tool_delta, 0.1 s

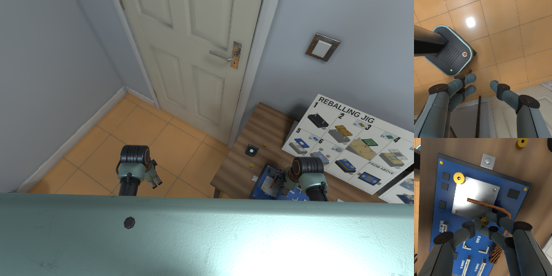R 317 826 180, -1 100 -1, 21 1 98, 0, tips 0 -10 144, 12 12 146, -12 -3 142. L -224 790 200, -3 100 -3, -62 1 78, 24, tips 0 21 145, 12 -20 147, -12 -20 146. Base. Camera 872, 0 90 44, 100 0 0

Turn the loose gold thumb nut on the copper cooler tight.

R500503500499500558500t500514493i500489496m500498499 L500500500500500500501t500500500i500500500m500500500 B500500500
